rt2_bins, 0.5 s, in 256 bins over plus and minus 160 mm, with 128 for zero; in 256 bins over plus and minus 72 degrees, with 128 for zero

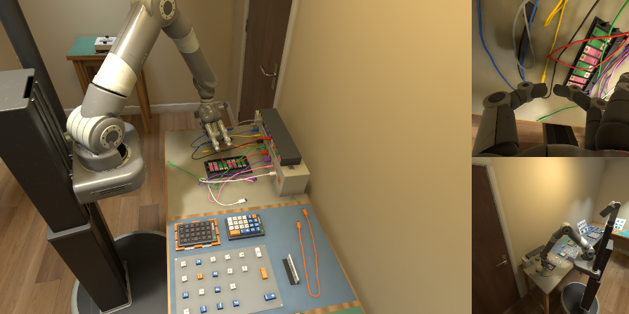R 484 236 889, 3 -17 -99, 16 -97 17, 9, tips 0 -17 157, 30 125 157, 0 15 160, -30 124 157. Base. Camera 149 -727 1716, 33 66 -68, 92 -39 7

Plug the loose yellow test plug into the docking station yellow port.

0 128 128 68 127 128 131 239 128 128 128 128 128 128 128 128 128 128 128 128 128 128 128
